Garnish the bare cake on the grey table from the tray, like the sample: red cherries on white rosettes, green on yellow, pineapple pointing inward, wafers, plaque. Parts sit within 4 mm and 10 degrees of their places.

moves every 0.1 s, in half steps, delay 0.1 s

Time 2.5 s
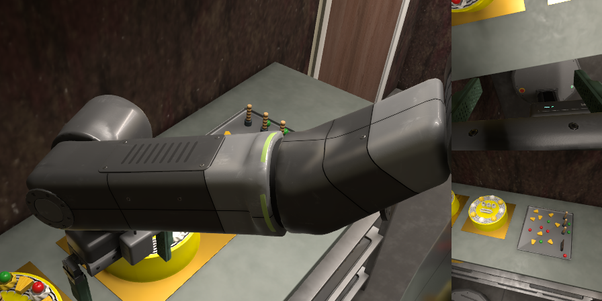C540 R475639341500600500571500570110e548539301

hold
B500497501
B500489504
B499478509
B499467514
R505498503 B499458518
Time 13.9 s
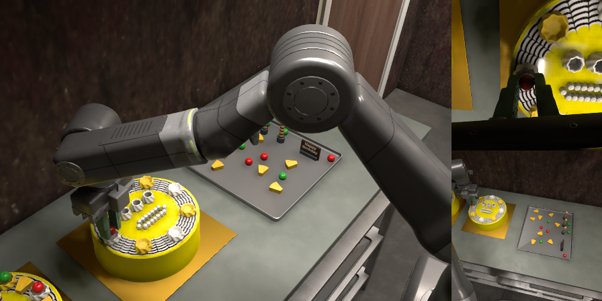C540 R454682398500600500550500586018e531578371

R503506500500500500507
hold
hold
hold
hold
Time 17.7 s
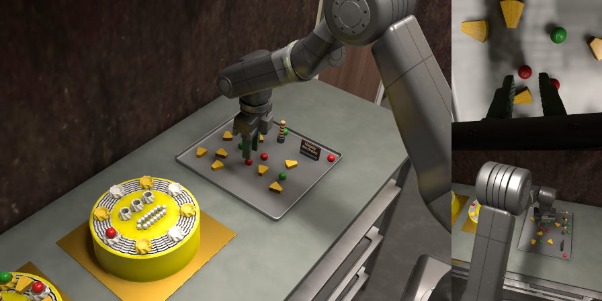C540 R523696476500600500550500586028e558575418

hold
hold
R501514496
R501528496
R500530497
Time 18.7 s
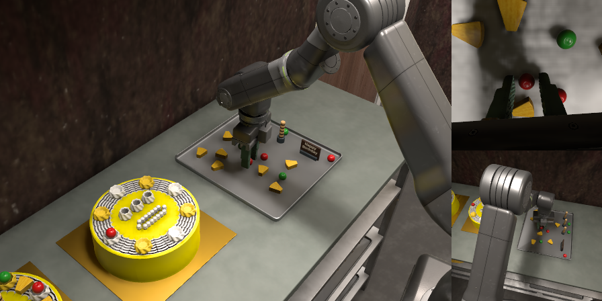C540 R523703476500600500550500586028e555578420

hold
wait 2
R500484497
R497468494
R481454485
R462448473
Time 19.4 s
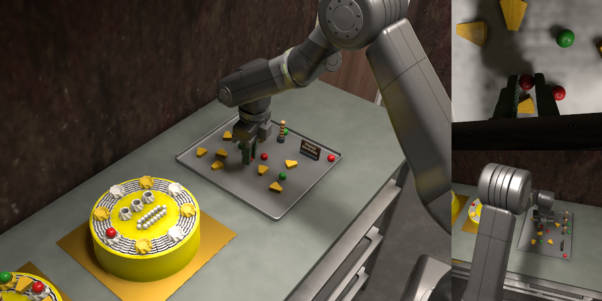C540 R522699475500600500550500586018e556575417

R439448459
R423452447
R416456443
R415462442
R415468442
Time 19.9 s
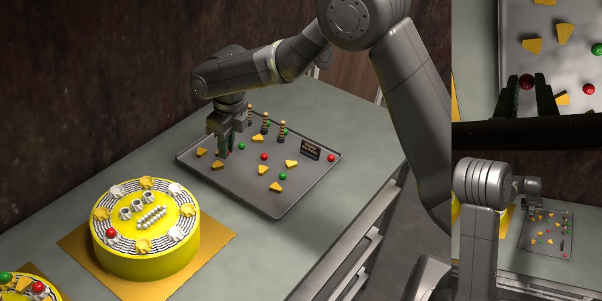C540 R506687464500600500550500586018e552572408

R413470440
R412472442
R412474442
R413476440
R413478440
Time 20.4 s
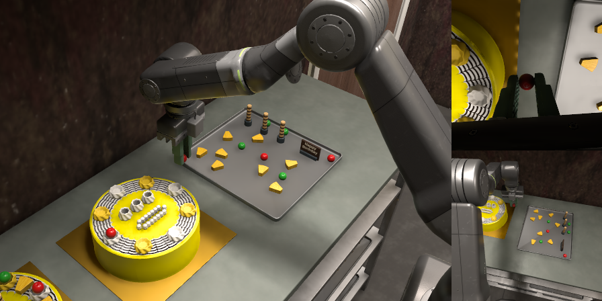C540 R482680448500600500550500586018e543574397

R412482442
R412486442
R423492447
R438496458
R458502472
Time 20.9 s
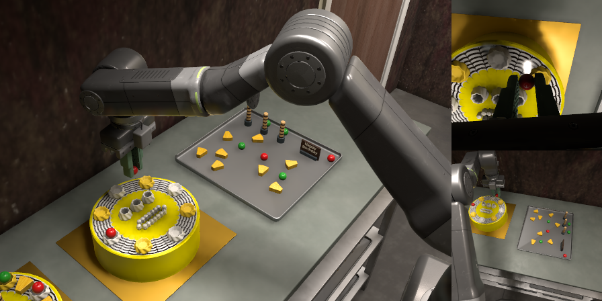C540 R456675432500600500550500586018e530584388

R474508481
R488506492
hold
hold
hold
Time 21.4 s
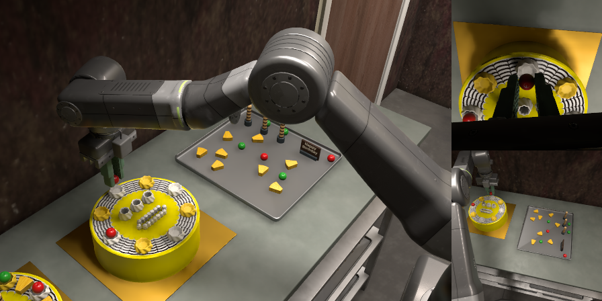C540 R451677428500600500550500586018e528587387

R503498500
hold
R504498501
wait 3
R503512500
R503524500
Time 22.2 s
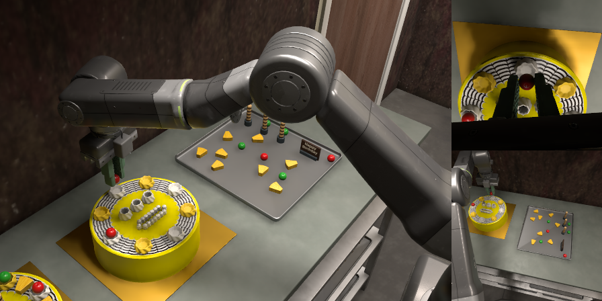C540 R451677428500600500550500586018e528587387

R503526497
R501520499
R503512500
R503506500500500500507
hold
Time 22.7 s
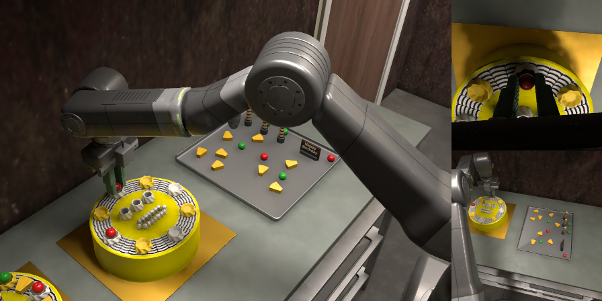C540 R451683428500600500550500586018e527588387

hold
hold
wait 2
R503484500
R507470504
R527468518
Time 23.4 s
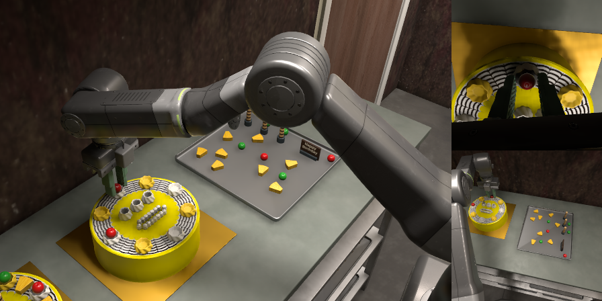C540 R451681428500600500550500586025e528587387

R553476534
R576484547
R589492554
R594500558
R592504560
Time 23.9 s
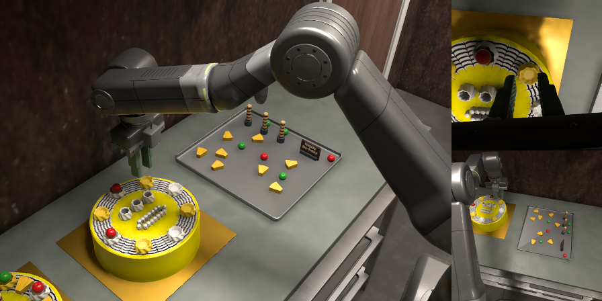C540 R469677440500600500550500586025e539576393

R591506558
R592508557
R592510557
R592512557
R591514558
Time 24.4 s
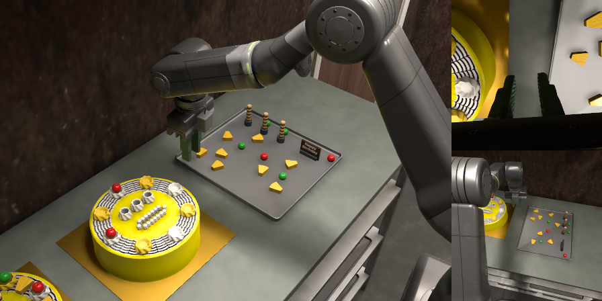C540 R491679454500600500550500586025e548571400

R589518557
R591520555
R589522554
R588528555
R585534553
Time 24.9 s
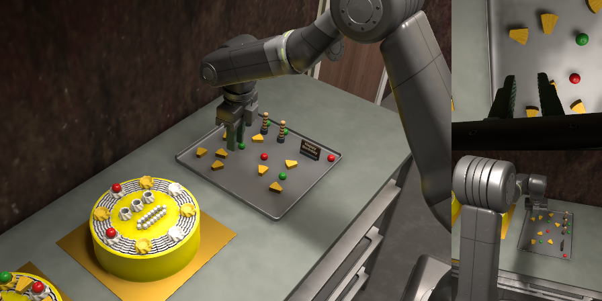C540 R518685471500600500550500586025e560569412

R572536543
R555538532
R533534520
R519526509
R507514501
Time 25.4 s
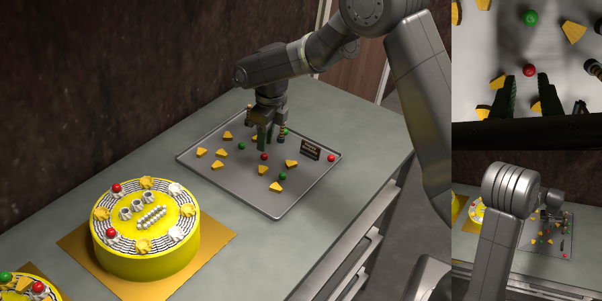C540 R533695481500600500550500586025e563573420

hold
hold
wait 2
R498498496
hold
hold
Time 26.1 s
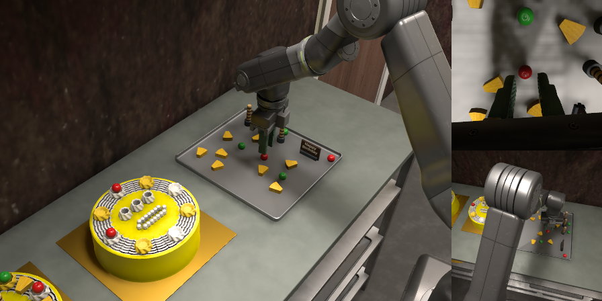C540 R533697481500600500550500586025e563574421

hold
R500512497
R500526497
R500530497
R500524497500500500493
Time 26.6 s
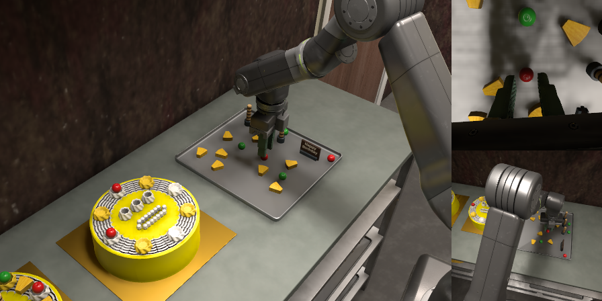C540 R533699481500600500550500586025e562575422

R500514497
R501506499
R501502499
hold
hold
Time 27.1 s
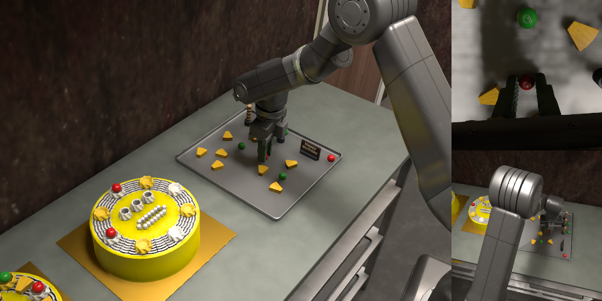C540 R533704481500600500550500586019e560577423

hold
hold
R500484497
R497468494
R489454479
R479448461
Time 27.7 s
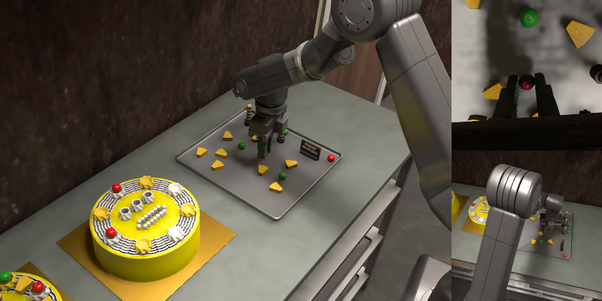C540 R532698479500600500550500586019e562574420

R464448439
R455452425
R449458417
R449464414
R451468412
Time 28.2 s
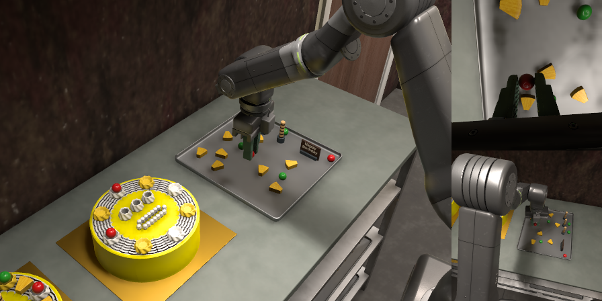C540 R521687462500600500550500586019e561566408

R449470414
R448474412
R448476412
R449478411
R449478411
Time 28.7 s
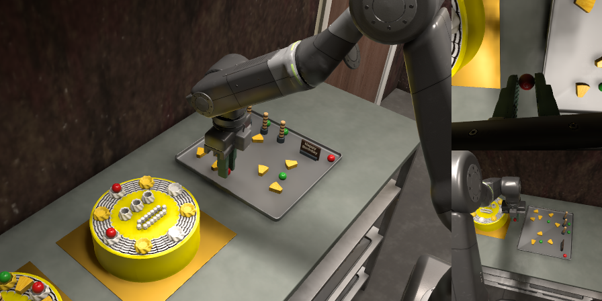C540 R505679436500600500550500586019e558559390

R448480412
R446484411
R446486411
R449488414
R455494422
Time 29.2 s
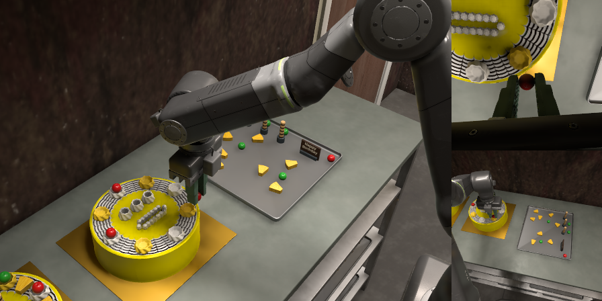C540 R491675412500600500550499586019e554558377

R461500436
R475508457
R488510475
R495506487
hold
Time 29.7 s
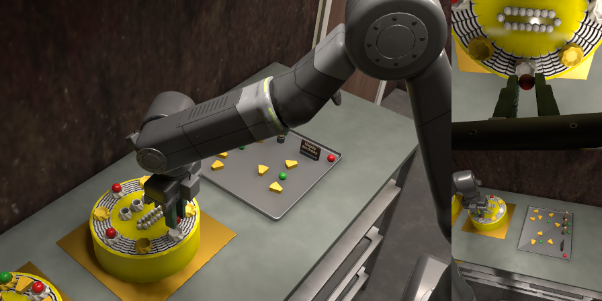C540 R484677401500600500550500586019e550560372

hold
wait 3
R503498503
hold
hold
hold
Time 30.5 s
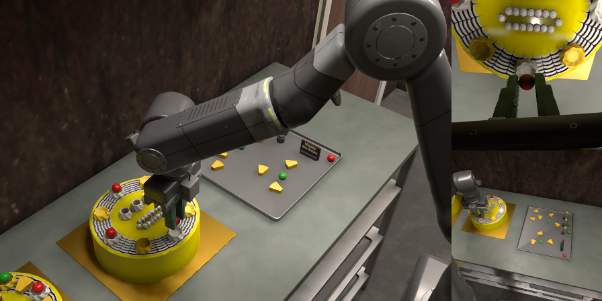C540 R484677401500600500550500586019e550560372

R503512500
R501524499
R501528499
R503522500
R503512500
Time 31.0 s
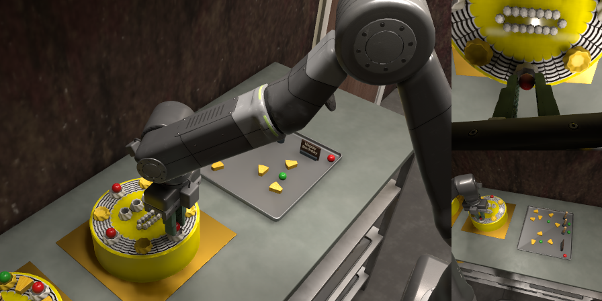C540 R484682401500600500550500586019e548562372

R503504500500500500506
hold
hold
hold
hold
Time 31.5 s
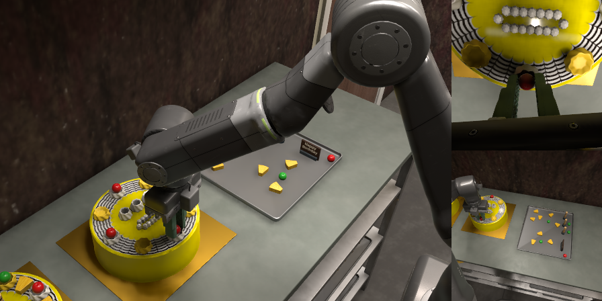C540 R484683401500600500550500586025e547562373

hold
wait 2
R503484500
R507470504
R525466521500502500500
R546472541500504500503
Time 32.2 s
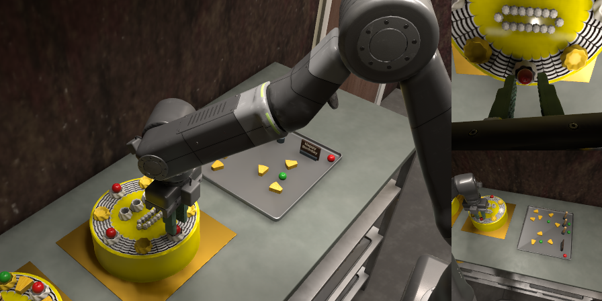C540 R486678403500600500551500586025e551560373

R567480557
R580486567500502500500
R584492571500502500500
R583498573500504500500
R583502573
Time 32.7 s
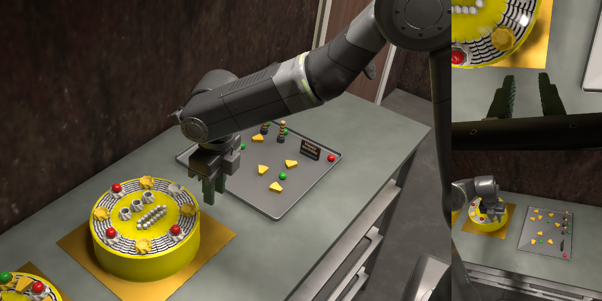C540 R507675421500600500553500585028e562554381

R583502573
R584504571501504499500
R584506571
R584508571500504500500
R584508571
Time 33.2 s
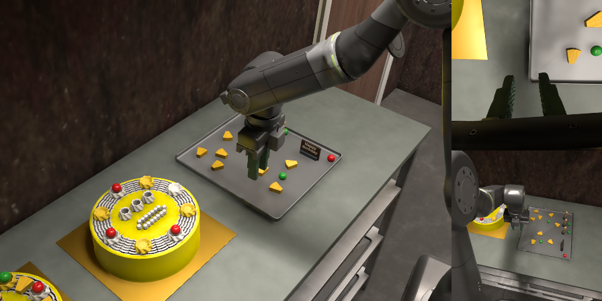C540 R527677439500600500555500583028e569553389

R583510570501502499500
R583512570503504500500
R583516570
R583518570501502499500
R580520570501504499500
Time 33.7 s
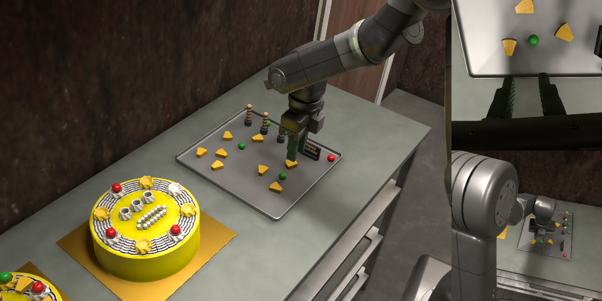C540 R552681460500600500558500582028e578554403

R578524568
R578530566500502500500
R577534564500504500500
R565540553501504499500
R548540540
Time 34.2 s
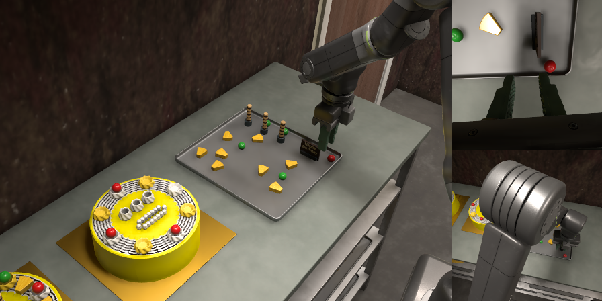C540 R572690478499600499560501580028e584561419

R528536523501502499500
R513528510
R504514501
hold
hold
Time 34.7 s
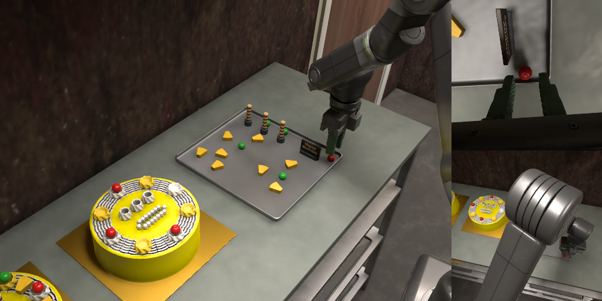C540 R576697482500600500561500579028e584565425

hold
hold
R501498496
R500498494
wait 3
R500514497
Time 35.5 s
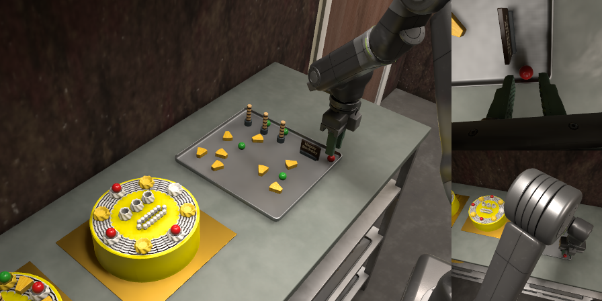C540 R576697482500600500561500579028e584565425

R500528497
R500532497
R500524497501500501490
R500514497
R500504497500500500500
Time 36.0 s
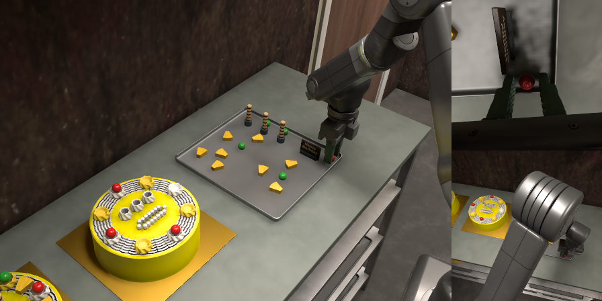C540 R576703481500600500561500579028e582569428

R500500497
hold
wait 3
R501484499
R497466497
R487448490
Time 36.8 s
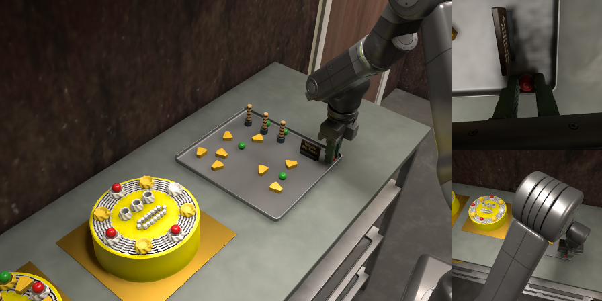C540 R576702481500600500561500579018e583567426

R473436482
R450432472
R430436461
R418446453
R412456450
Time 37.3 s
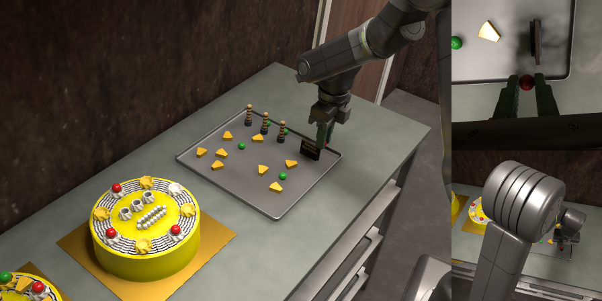C540 R565687476500600500561500579018e581560415

R408466449
R408470449
R407474448
R407478448
R407482448
